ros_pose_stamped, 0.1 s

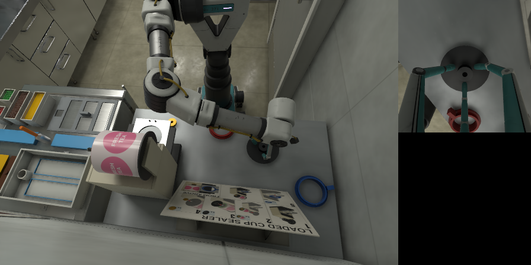R 481 185 26, 0 0 -100, 48 -88 0, 55, tips 0 -34 199, 30 17 199, -29 17 199. Base. Camera 801 -5 887, -41 -9 -91, -2 100 -9
pose: {position: {x: 0.4810, y: 0.1849, z: 0.0258}, orientation: {x: -0.969, y: -0.248, z: 0.002, w: 0.001}}
gripper: {position: 0.0552}
thumb: {thumb_x: 0.0000, thumb_y: -0.0339, thumb_z: 0.1993}
index: {index_x: 0.0298, index_y: 0.0168, index_z: 0.1991}
middle: {middle_x: -0.0294, middle_y: 0.0169, middle_z: 0.1993}
base: {forward: 0.0000, left: 0.0000, turn_left: 0.000}

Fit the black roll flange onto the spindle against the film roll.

pose: {position: {x: 0.4809, y: 0.1849, z: 0.0258}, orientation: {x: -0.969, y: -0.248, z: 0.002, w: 0.001}}
gripper: {position: 0.0382}
thumb: {thumb_x: 0.0000, thumb_y: -0.0237, thumb_z: 0.1993}
index: {index_x: 0.0211, index_y: 0.0123, index_z: 0.1991}
middle: {middle_x: -0.0208, middle_y: 0.0119, middle_z: 0.1993}
base: {forward: 0.0001, left: 0.0000, turn_left: 0.000}
